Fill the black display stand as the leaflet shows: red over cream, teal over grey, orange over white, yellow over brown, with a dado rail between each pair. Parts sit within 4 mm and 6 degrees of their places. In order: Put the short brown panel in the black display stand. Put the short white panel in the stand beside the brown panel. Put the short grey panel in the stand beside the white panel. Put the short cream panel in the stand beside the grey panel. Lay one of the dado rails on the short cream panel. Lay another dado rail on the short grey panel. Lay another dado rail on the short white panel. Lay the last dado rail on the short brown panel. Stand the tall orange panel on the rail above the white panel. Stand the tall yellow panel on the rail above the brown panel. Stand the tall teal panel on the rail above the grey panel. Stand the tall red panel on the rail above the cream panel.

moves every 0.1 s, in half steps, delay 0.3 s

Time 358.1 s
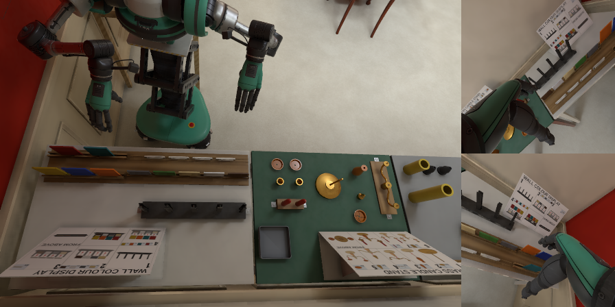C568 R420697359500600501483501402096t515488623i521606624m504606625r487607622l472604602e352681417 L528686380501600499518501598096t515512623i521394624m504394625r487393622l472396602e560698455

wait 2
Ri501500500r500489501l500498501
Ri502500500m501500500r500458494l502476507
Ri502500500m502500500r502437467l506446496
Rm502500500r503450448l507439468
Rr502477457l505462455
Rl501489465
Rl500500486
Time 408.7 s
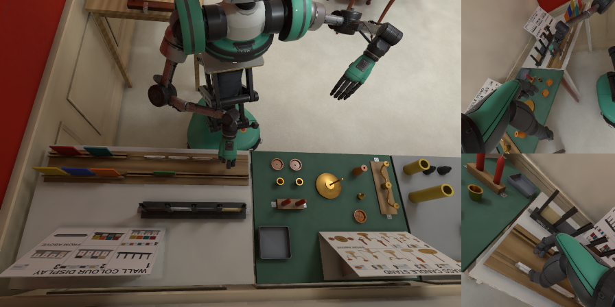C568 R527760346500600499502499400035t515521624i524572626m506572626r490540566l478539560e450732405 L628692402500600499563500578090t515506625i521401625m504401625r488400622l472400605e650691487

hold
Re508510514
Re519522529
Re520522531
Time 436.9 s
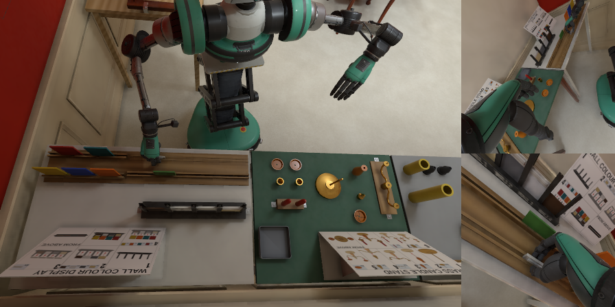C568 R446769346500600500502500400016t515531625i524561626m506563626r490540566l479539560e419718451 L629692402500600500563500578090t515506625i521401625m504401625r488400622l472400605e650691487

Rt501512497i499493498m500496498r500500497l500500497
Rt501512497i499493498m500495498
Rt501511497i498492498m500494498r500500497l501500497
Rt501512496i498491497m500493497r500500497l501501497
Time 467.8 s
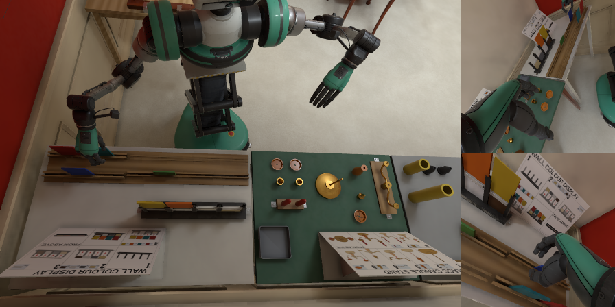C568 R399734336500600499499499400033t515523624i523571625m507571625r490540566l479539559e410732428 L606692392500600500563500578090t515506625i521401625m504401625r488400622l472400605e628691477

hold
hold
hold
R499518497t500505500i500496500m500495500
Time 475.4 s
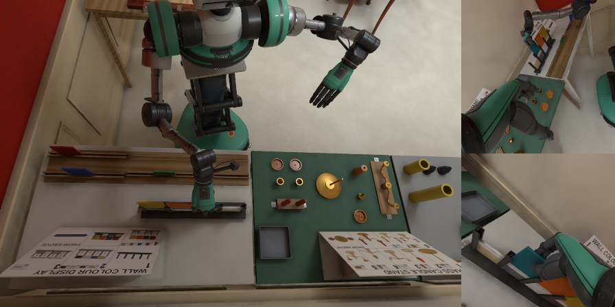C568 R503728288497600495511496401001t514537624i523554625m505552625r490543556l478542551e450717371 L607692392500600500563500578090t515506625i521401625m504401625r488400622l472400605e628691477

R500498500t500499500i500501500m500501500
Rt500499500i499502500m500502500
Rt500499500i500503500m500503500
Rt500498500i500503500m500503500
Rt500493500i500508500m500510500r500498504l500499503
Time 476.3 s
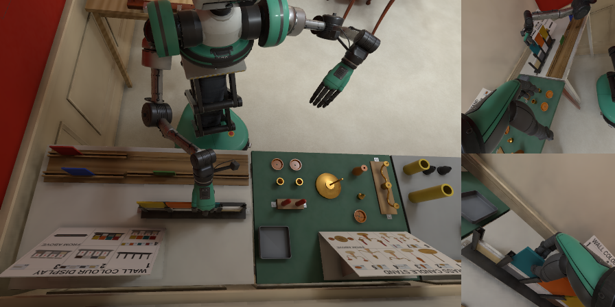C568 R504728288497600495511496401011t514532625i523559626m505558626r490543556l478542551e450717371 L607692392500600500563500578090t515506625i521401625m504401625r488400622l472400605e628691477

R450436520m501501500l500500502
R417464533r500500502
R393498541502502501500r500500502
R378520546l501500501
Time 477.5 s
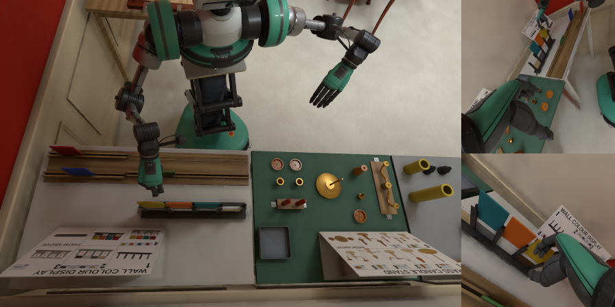C568 R457721306498600496509496400033t515522625i524570626m506571626r490540566l479539560e419723389 L607692392500600500563500578090t515506625i521401625m504401625r488400622l472400605e628691477

R375522549
R377524548502502501500
R377524548504504501500
R377522548
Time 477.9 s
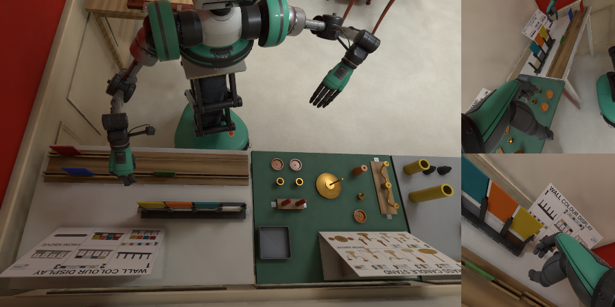C568 R431725315499600497507497400033t515522625i524570626m506571626r490540566l479539560e408725406 L606692392500600500563500578090t515506625i521401625m504401625r488400622l472400605e628691477

R375522547503502499500
R375522547503502499500
R377522548
R378522546502504501500
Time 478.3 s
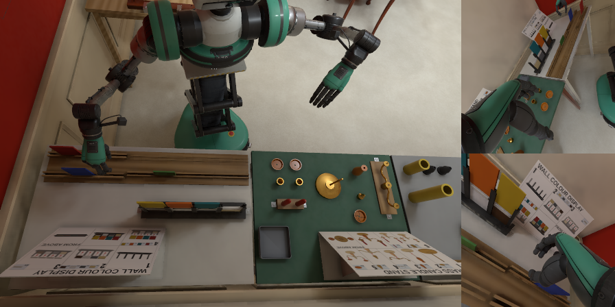C568 R406730325499600498505498400033t515522625i524570626m506571626r490540566l479539560e405727420 L607692392500600500563500578090t515506625i521401625m504401625r488400622l472400605e628691477

R378522546
R383520543502502501500
R395518541502502501500
R417514533
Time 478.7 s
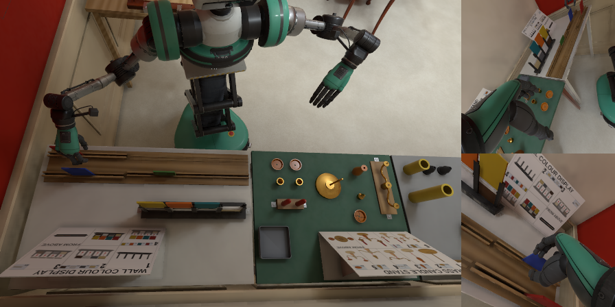C568 R381734335500600499503499400033t515522625i524570626m506571626r490540566l479539560e404727426 L606692392500600500563500578090t515506625i521401625m504401625r488400622l472400605e628691477

R440510524
R470504512
R490500503
R500500500
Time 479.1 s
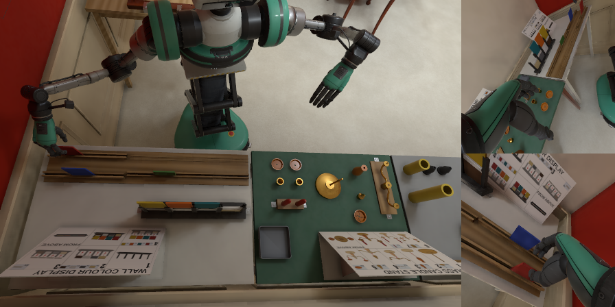C568 R359738343500600500502500400033t515522625i524570626m506571626r490540566l479539560e401724428 L606692392500600499563500578090t515506625i521401625m504401625r488400622l472400605e628691477

hold
R500504500t500504500i500496500m500496500
R500518496t500506500i500494500m500494500
R498534493t500506500i500494500m500494500
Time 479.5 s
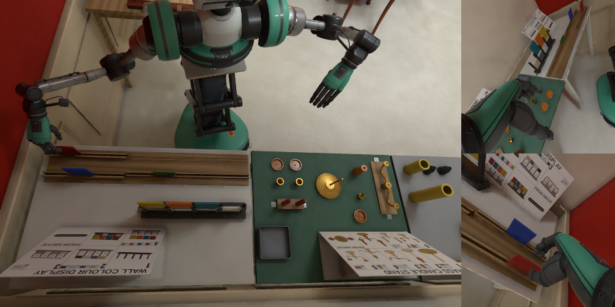C568 R355739345500600500502500400033t515522625i524570626m506571626r490540566l479539560e400723428 L607692392500600500563500578090t515506625i521401625m504401625r488400622l472400605e628691477

R498542495t500506500i500494500m500494500
R499542497t500505500i500494500m500494500
R500540500500502500500t500505500i500494500m500494500
R500534500t500505500i500494500m500494500
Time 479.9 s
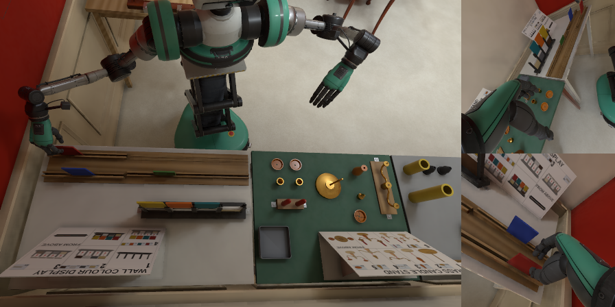C568 R355743344500600500502500400022t515528625i524565626m506565626r490540566l479539560e400724428 L606692392500600500563500578090t515506625i521401625m504401625r488400622l472400605e628691477

R500520500t500505500i500494500m500494500
Rt500506500i500494500m500494500
Rt500506499i500494499m500494499
Rt500504499i499497499m500498499
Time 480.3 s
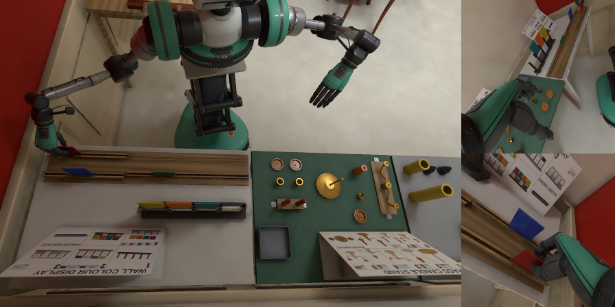C568 R355751344500600500501500400008t515534625i524557626m506557626r490540566l479539560e402726428 L606692392500600500563500578090t515506625i521401625m504401625r488400622l472400605e628691477

Rt501511496i498495498m499496497r500500498l500501498
Rt502517494i498493497m499493496r500500497l501500497
Rt502518493i498492497m499492496r500500497l501501497
Rt502518493i498490496m499491495r500500497l501501497
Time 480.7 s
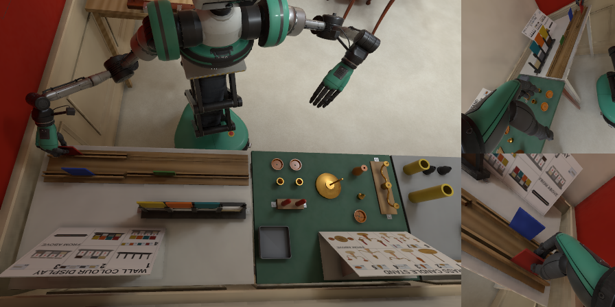C568 R355751344500600500501500400003t515536625i524554626m507554626r490540566l479539560e403726429 L606692392500600500563500578090t515506625i521401625m504401625r488400622l472400605e628691477

R500496500r500500497
R500474500r500500497l500500498
R500446500m500491496r500500497l500500498
R503416499
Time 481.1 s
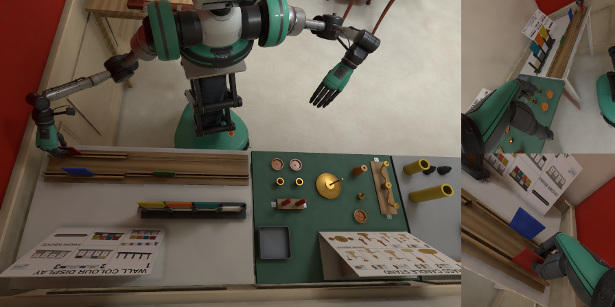C568 R355752344500600500501500400001t515538624i524553626m506554625r490540562l479540556e403726429 L606692392500600500563500578090t515506625i521401625m504401625r488400622l472400605e628691477

R510402497r500501497l500501498
R545416489
R582444480
R613470472r499501499l500501499
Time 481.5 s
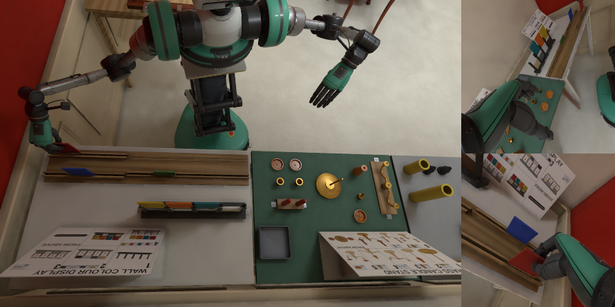C568 R355739344500600500501500400001t515538624i524553626m507554626r490540559l479540553e400724428 L606692392500600500563500578090t515506625i521401625m504401625r488400622l472400605e628691477

R623482468
R629490465
R629488465r500501499l500500499
R630488466
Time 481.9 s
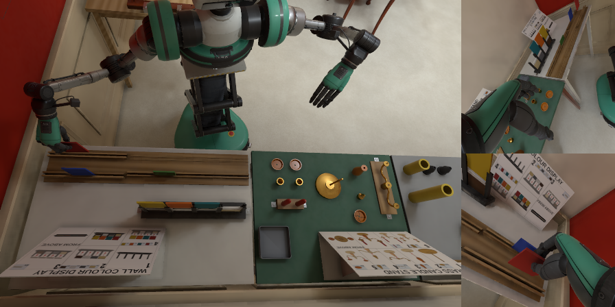C568 R373729339499600500501500400001t515538624i524553626m507554626r490541557l478542552e400723426 L606692392500600500563500578090t515506625i521401625m504401625r488400622l472400605e628691477

R630488468498500499500
R630488468
R630488468
R628488467499498497500
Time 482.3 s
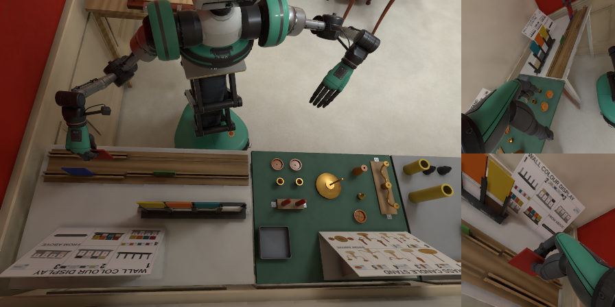C568 R399727332499600500501500400001t515538624i524553626m507554626r490542556l478542551e403726424 L606692392500600500563500578090t515506625i521401625m504401625r488400622l472400605e628691477

R628488467
R628488467499500497500e515492431
R628488467e525492422
R629488465498500499500e537492418
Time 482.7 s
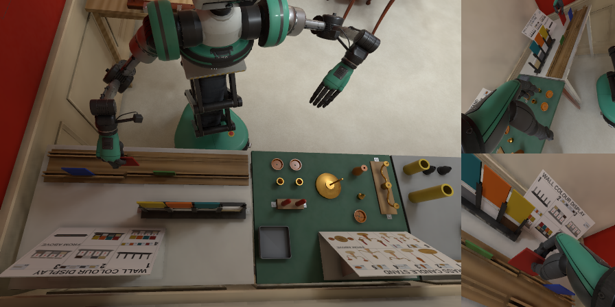C568 R426724326499600500501500400001t515538624i524553626m507554626r490542556l478542551e404726416 L606692392500600500563500578090t515506625i521401625m504401625r488400622l472400605e628691477

R629488465498500499500e551492417
R630486468e566494416
R630488468
R630488466
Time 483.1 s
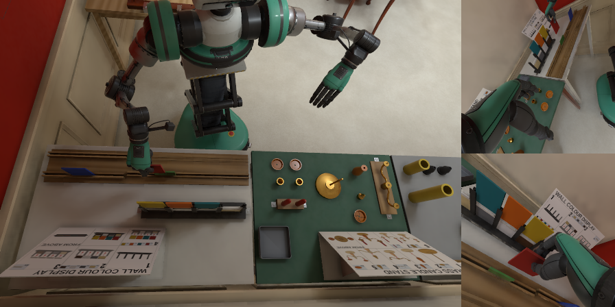C568 R452722319499600499501499400001t515538624i524553626m507554626r490542556l478542551e409723400 L606692392500600500563500578090t515506625i521401625m504401625r488400622l472400605e628691477

R630488466
R630488468
R628488467496500499500
R628488467
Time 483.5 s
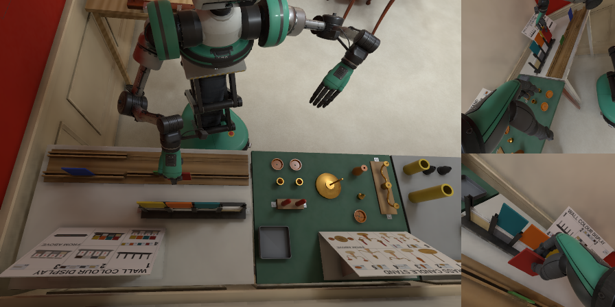C568 R479720312499600499501499400001t515538624i524553626m507554626r490542556l478542551e424722383 L606692392500600500563500578090t515506625i521401625m504401625r488400622l472400605e628691477

R628488467
R623490469
R615490469e572448467
R590492455e548434465
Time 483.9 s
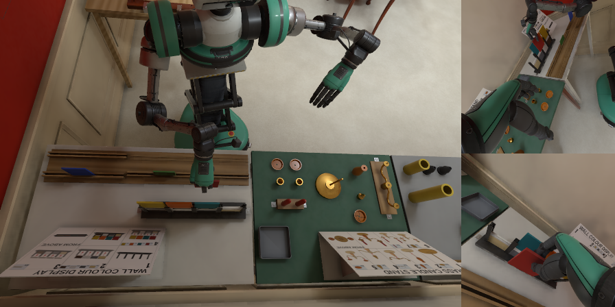C568 R505717305499600498501498400001t515538624i524553626m507554626r490542556l478542551e444717372 L606692392500600500563500578090t515506625i521401625m504401625r488400622l472400605e628691477

R561494440e539436470
R532498437e532454484
R512500447
R502500467
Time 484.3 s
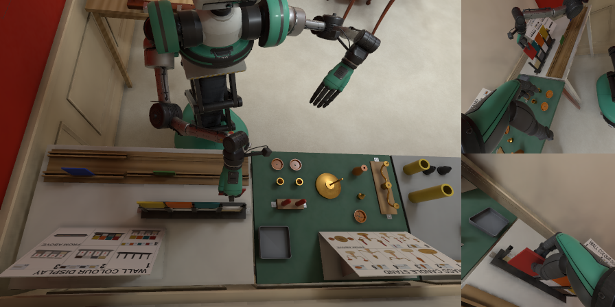C568 R527715297499600498501498400001t515538624i524553626m507554626r490542556l478542551e461706365 L607692392500600500563500578090t515506625i521401625m504401625r488400622l472400605e628691477

hold
hold
hold
hold
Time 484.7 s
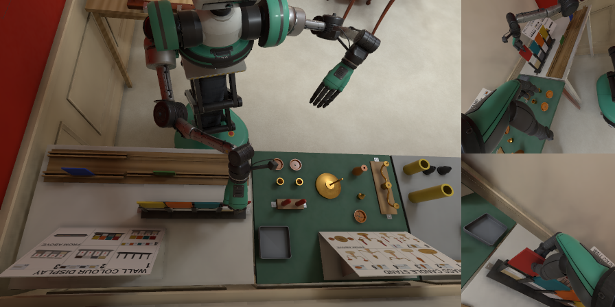C568 R530715288499600498501498400001t515538624i524553626m507554626r490542556l478542551e466699362 L607692391500600500563500578090t515506625i521401625m504401625r488400622l472400605e628691477

R495502502496502500500
R492504505494506500500
R493506506496504500500t503517494r500501500
R497508501
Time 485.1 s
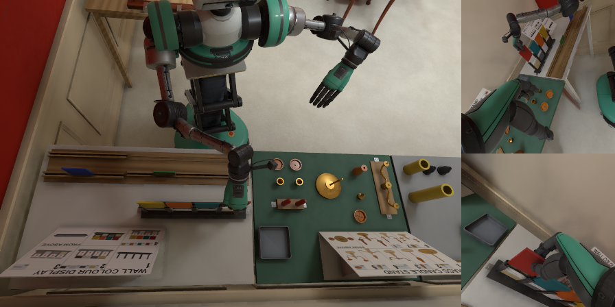C568 R530715288500600497501497400001t515538624i524553626m507554626r490542556l478542551e466699362 L607692392500600500563500578090t515506625i521401625m504401625r488400622l472400605e628691477

R500508500
R500510500
R500512500
R500514500
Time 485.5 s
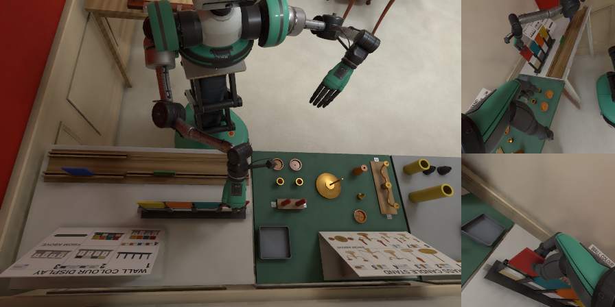C568 R528717288499600494499494400001t515538624i524553626m507554626r490543556l478542551e465701363 L606692392500600500563500578090t515506625i521401625m504401625r488400622l472400605e628691477

R499514502
R499516502
R500522500
R500528500
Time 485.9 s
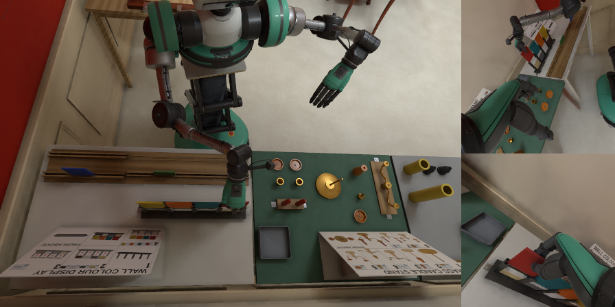C568 R529719288499600494499494400001t515538624i524553626m507554626r490543556l478542551e464702363 L607692392500600500563500578090t515506625i521401625m504401625r488400622l472400605e628691477

R500528500
R498524499
R498520499
R500514500
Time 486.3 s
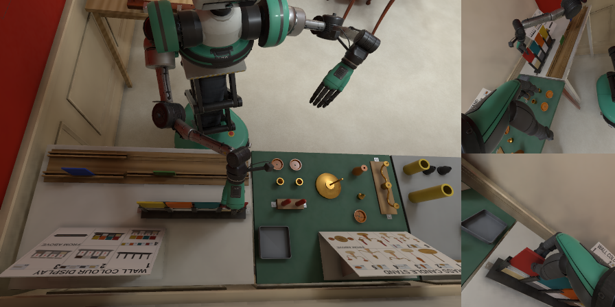C568 R529724288499600495499495400001t515538624i524553626m507554626r490543556l478542551e464704364 L607692392500600500563500578090t515506625i521401625m504401625r488400622l472400605e628691477

R500508500
hold
R499502502
hold
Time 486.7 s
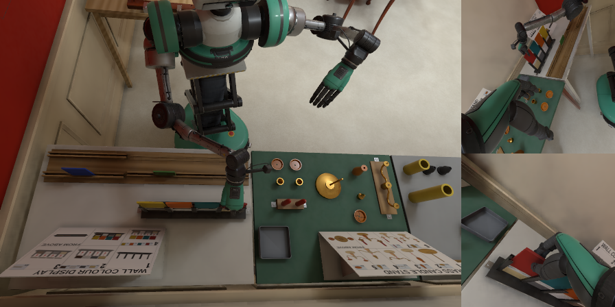C568 R528728288499600494499494400001t515538624i524553626m507554626r490543556l478542551e463706365 L607692392500600500563500578090t515506625i521401625m504401625r488400622l472400605e628691477

Rt502513495i498493497m499493496
R500500500t501505499i499498499m500498499
Rt500499500i500501500m500501500
Rt500499500i500501500m500501500
Rt500498500i500502500m500502500
Rt500498500i500502500m500502500
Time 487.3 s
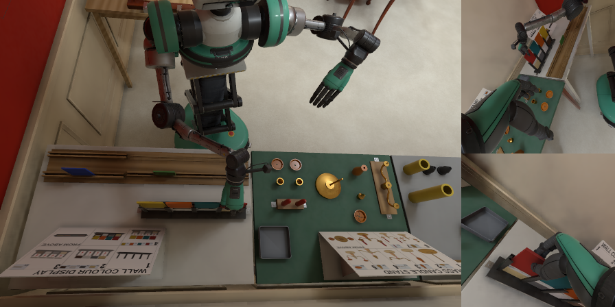C568 R528728288499600494499494400002t515537625i524554626m507554626r490543556l478542551e463706365 L607692392500600500563500578090t515506625i521401625m504401625r488400622l472400605e628691477

Rt500495500i500507500m500507500r500499501l500499501
R500498500t500490500i500512500m500511500r500500503
R500494500t500486500i500516500m500515500r500499504l501498505
R500474500t500484500i500516500m499516500r500497505l501499504
R499450504t500483500i500517500m499517500r500498506l501499506
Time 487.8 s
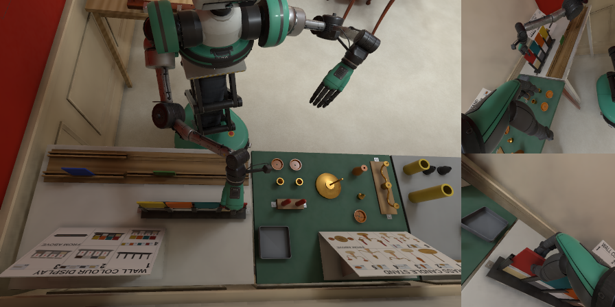C568 R528728288499600495499495400009t515533625i524557626m507558626r490543556l478542551e463706365 L607692392500600500563500578090t515506625i521401625m504401625r488400622l472400605e628691477

R489426517m500512500
R478418536r500501503l500499503e470474484
R458432565r500500502l500500502e440488488
R442454591e427510500
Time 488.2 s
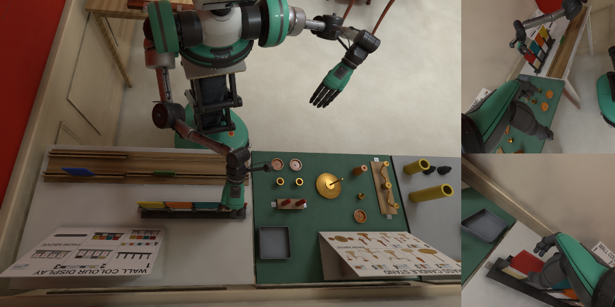C568 R528723288499600494499494400047t515515625i524577626m506577626r490540562l479540556e464704364 L607692391500600500563500578090t515506625i521401625m504401625r488400622l472400605e628691477

R438472603e431528512
R442476598t500501500e443526515
R454484577e457518512
R467490554
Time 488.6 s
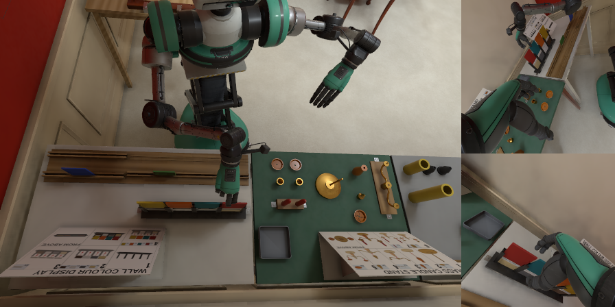C568 R521710301500600494499494400060t515509625i524584626m507584626r490540566l478539559e454703363 L607692392500600500563500578090t515506625i521401625m504401625r488400622l472400605e628691477

R483494528
hold
hold
hold
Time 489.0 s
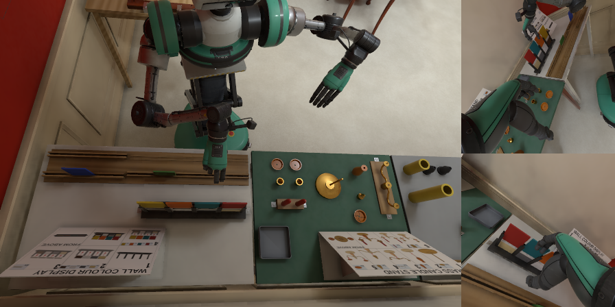C568 R511706317500600493499493400059t515509625i524584626m507584626r490540566l478539560e444707365 L606692392500600500563500578090t515506625i521401625m504401625r488400622l472400605e628691477

hold
hold
hold
hold
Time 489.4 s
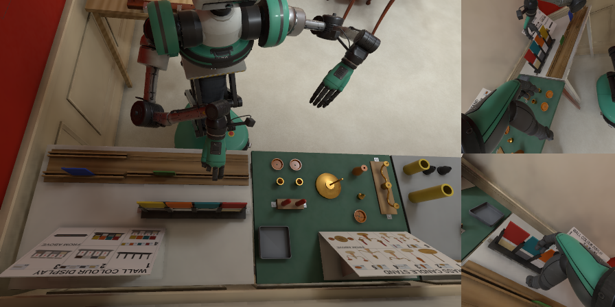C568 R511706318499600494499494400059t515509625i524584626m507584626r490540566l478539560e444707365 L607692392500600500563500578090t515506625i521401625m504401625r488400622l472400605e628691477

hold
hold
hold
hold
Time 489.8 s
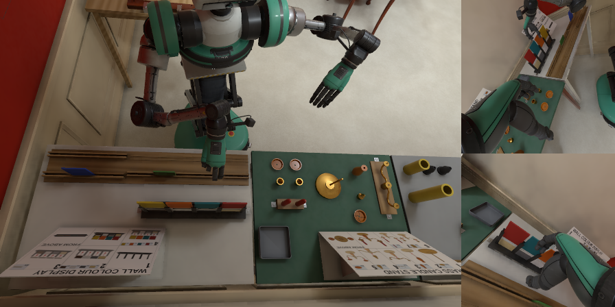C568 R511706318499600495499495400059t515509625i524584626m507584626r490540566l478539560e444707365 L607692392500600500563500578090t515506625i521401625m504401625r488400622l472400605e628691477

hold
hold
hold
hold
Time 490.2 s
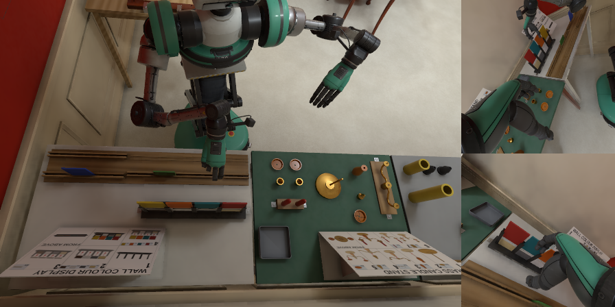C568 R511706318499600495499495400059t515509625i524584626m507584626r490540566l478539560e444707365 L607692392500600500563500578090t515506625i521401625m504401625r488400622l472400605e628691477

done
